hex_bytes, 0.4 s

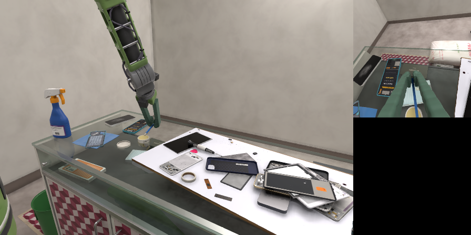R -114 370 940, 3 78 62, 96 14 -23, 6. Camera 421, -1 35 94, 100 2 0

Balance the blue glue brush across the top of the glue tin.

66F77A70672483772BFFF
